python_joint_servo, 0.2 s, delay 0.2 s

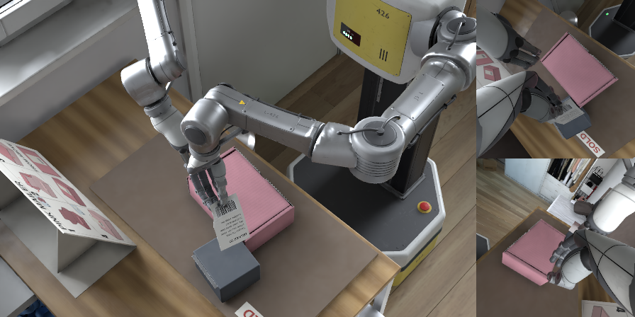R joints 88 60 -84 102 123 -50 -36, 624 -124 166, -7 1 -100, 9 100 1, 20, tips 16 33 134, 25 69 135, 7 68 135, -12 69 131. L joints 92 31 -73 85 90 -91 -31, 682 46 208, 21 61 -76, 12 76 64, 0, tips 18 -46 134, 25 -58 136, 7 -59 135, -11 -53 132. Torso joints 696. Base. Camera 1228 713 1591, -39 -43 -82, -70 71 -4
right.servo_j([1.542, 1.047, -1.467, 1.776, 2.154, -0.870, -0.632])
right.gripper.move(0.020)
right.move_thumb(0.016, 0.033, 0.134)
right.move_index(0.025, 0.069, 0.135)
right.move_middle(0.007, 0.068, 0.135)
right.move_ring(-0.012, 0.069, 0.131)
left.servo_j([1.602, 0.538, -1.280, 1.479, 1.568, -1.588, -0.537])
left.gripper.move(0.000)
left.move_thumb(0.018, -0.046, 0.134)
left.move_index(0.025, -0.058, 0.136)
left.move_middle(0.007, -0.059, 0.135)
left.move_ring(-0.011, -0.053, 0.132)
torso.move(0.696)
base.move(0.000, 0.000, 0.000)

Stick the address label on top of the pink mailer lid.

right.move_thumb(0.016, 0.032, 0.134)
right.move_ring(-0.012, 0.070, 0.131)
left.servo_j([1.602, 0.582, -1.310, 1.774, 1.492, -1.602, -0.785])
left.move_thumb(0.018, -0.056, 0.131)
left.move_index(0.024, -0.052, 0.133)
left.move_middle(0.006, -0.056, 0.134)
